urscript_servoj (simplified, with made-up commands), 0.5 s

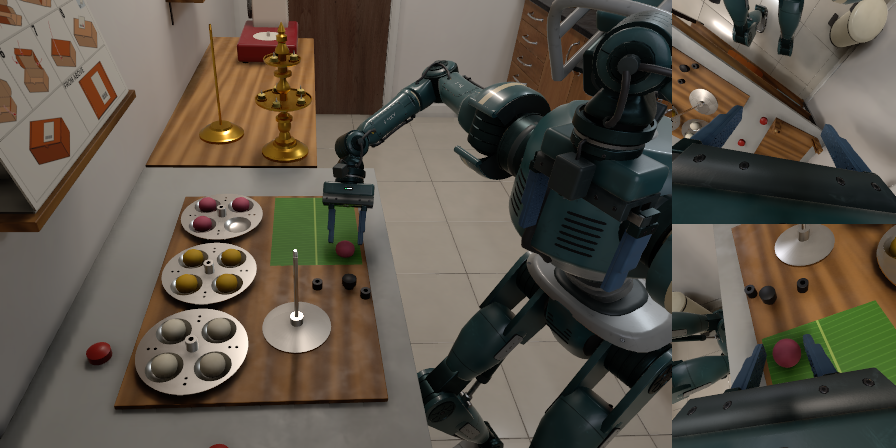R joints 98 110 -119 125 -67 47 -62, 310 -335 51, 34 59 -74, 87 -50 0, 52. L joints 154 42 -110 108 141 -101 63, 309 170 391, 0 0 -100, 0 100 0, 110. Torso joints 318. Base. Camera 740 453 729, -37 -72 -58, -90 44 3
right: servoj([1.7114, 1.9278, -2.0780, 2.1873, -1.1636, 0.8219, -1.0840])
right: rq_move(134)
left: servoj([2.6824, 0.7366, -1.9151, 1.8882, 2.4583, -1.7616, 1.0934])
left: rq_move(0)
set_torso([0.318])
set_base([0.000, 0.000, 0.0000])

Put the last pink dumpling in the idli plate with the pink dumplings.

right: servoj([1.6971, 1.9041, -2.1121, 2.1692, -1.1646, 0.7830, -1.1027])
set_base([0.000, 0.000, -0.0001])
